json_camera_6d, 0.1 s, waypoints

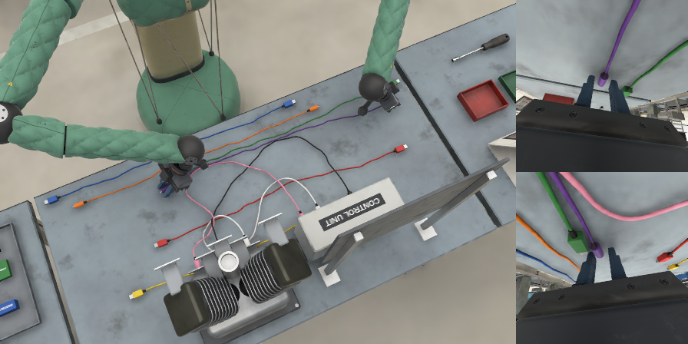R -299 57 1579, -48 58 66, 56 78 -28, 24. L 460 -248 1693, 52 6 85, -42 -85 31, 27. Base. Camera 2401, 1 -35 -94
{"right": {"position": [-0.299, 0.057, 1.579], "rotation": [0.673, -0.233, 0.701, 0.560, 0.780, -0.278], "gripper": 0.024}, "left": {"position": [0.460, -0.248, 1.693], "rotation": [-0.745, 0.518, 0.420, -0.418, -0.853, 0.312], "gripper": 0.027}, "base": [0.000, 0.000, 0.000]}

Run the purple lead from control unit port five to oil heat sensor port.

{"right": {"position": [-0.286, 0.062, 1.578], "rotation": [0.629, -0.289, 0.722, 0.637, 0.724, -0.265], "gripper": 0.024}, "left": {"position": [0.460, -0.248, 1.696], "rotation": [-0.751, 0.513, 0.416, -0.409, -0.856, 0.317], "gripper": 0.027}, "base": [0.000, 0.000, 0.000]}
